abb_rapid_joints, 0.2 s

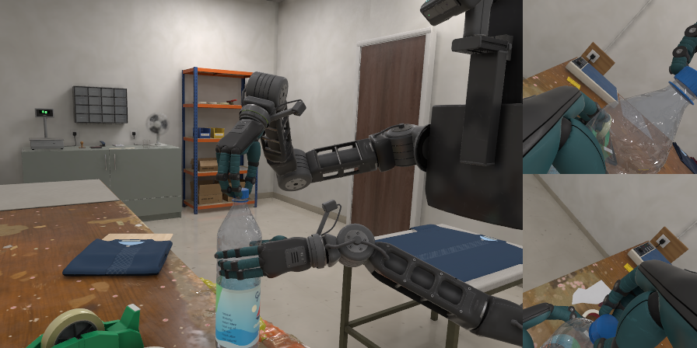R joints 68 35 -40 97 59 -93 20, 606 -169 334, -1 0 -100, 92 39 -1, 24, tips 15 26 124, 25 64 125, 7 66 125, -10 43 56. L joints 28 0 -46 93 -14 -38 116, 604 -169 208, 38 -90 -21, -92 -39 0, 86, tips 15 0 124, 21 -104 125, 4 -98 125, -12 -101 122. Torso joints 310. Camera 954 491 479, -51 -85 -15, -86 51 2
T_ROB_R: MoveAbsJ [68.3,34.9,-40.0,97.1,58.6,-93.4,20.0], vmax, fine, tool0;
T_ROB_R: g_MoveTo 24.3;
T_ROB_R: Set_thumb [15.1,25.8,124.3];
T_ROB_R: Set_index [24.6,64.2,125.4];
T_ROB_R: Set_middle [6.5,66.0,124.9];
T_ROB_R: Set_ring [-10.2,43.2,56.2];
T_ROB_L: MoveAbsJ [28.4,-0.4,-46.2,93.0,-14.2,-38.4,115.5], vmax, fine, tool0;
T_ROB_L: g_MoveTo 86.3;
T_ROB_L: Set_thumb [15.4,0.3,124.3];
T_ROB_L: Set_index [21.4,-104.0,124.8];
T_ROB_L: Set_middle [4.1,-98.0,125.4];
T_ROB_L: Set_ring [-12.4,-100.9,122.1];
Set_torso [309.5];

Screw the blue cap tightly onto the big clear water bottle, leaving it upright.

T_ROB_R: MoveAbsJ [70.8,31.5,-45.0,99.5,43.5,-104.6,48.3], vmax, fine, tool0;
T_ROB_R: g_MoveTo 9.3;
T_ROB_R: Set_thumb [17.8,45.5,118.6];
T_ROB_R: Set_index [22.7,55.5,122.8];
T_ROB_R: Set_middle [6.1,56.4,121.5];
T_ROB_R: Set_ring [-10.2,42.5,56.3];
T_ROB_L: MoveAbsJ [28.4,-0.4,-46.1,93.0,-14.2,-38.5,115.6], vmax, fine, tool0;
T_ROB_L: g_MoveTo 71.4;
T_ROB_L: Set_thumb [15.4,-8.7,124.9];
T_ROB_L: Set_index [21.4,-103.4,124.9];
T_ROB_L: Set_middle [4.0,-96.1,125.5];
